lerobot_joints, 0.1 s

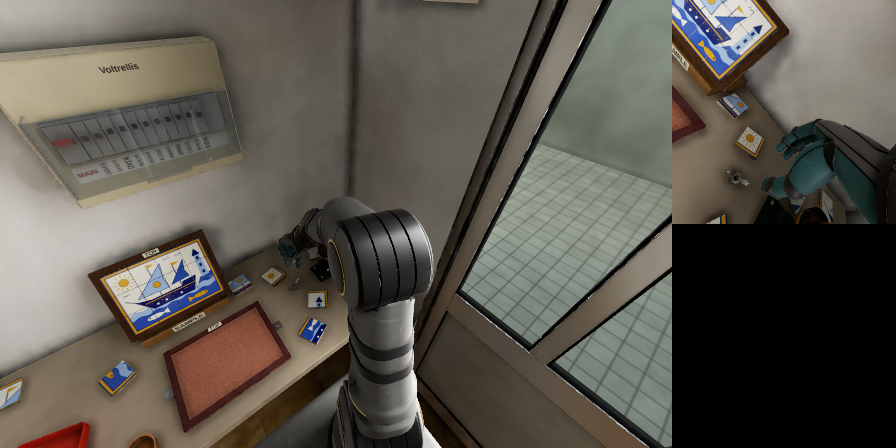R joints 25 10 7 121 45 20 -64, 481 -78 125, 0 0 -100, 99 12 0, 36, tips 13 15 105, 20 64 105, 5 63 105. Torso joints 539. Base. Camera 8 111 699, 61 -43 -67, -58 -82 0
{"j1.pos": 24.7, "j2.pos": 9.9, "j3.pos": 6.8, "j4.pos": 121.5, "j5.pos": 45.0, "j6.pos": 19.9, "j7.pos": -64.3, "grip.pos": 44, "thumb_x.pos": 12.7, "thumb_y.pos": 15.3, "thumb_z.pos": 104.7, "index_x.pos": 20.5, "index_y.pos": 63.8, "index_z.pos": 105.3, "middle_x.pos": 5.2, "middle_y.pos": 63.3, "middle_z.pos": 105.1, "t1.pos": 539.4, "forward.pos": 0.0, "left.pos": 0.0, "turn_left.pos": 0.0}

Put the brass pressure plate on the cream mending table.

{"j1.pos": 24.2, "j2.pos": 8.1, "j3.pos": 0.4, "j4.pos": 116.1, "j5.pos": 34.7, "j6.pos": 25.3, "j7.pos": -51.2, "grip.pos": 45, "thumb_x.pos": 12.8, "thumb_y.pos": 14.9, "thumb_z.pos": 104.7, "index_x.pos": 20.4, "index_y.pos": 63.9, "index_z.pos": 105.3, "middle_x.pos": 5.1, "middle_y.pos": 62.8, "middle_z.pos": 105.1, "t1.pos": 539.4, "forward.pos": -0.1, "left.pos": 0.1, "turn_left.pos": 0.0}
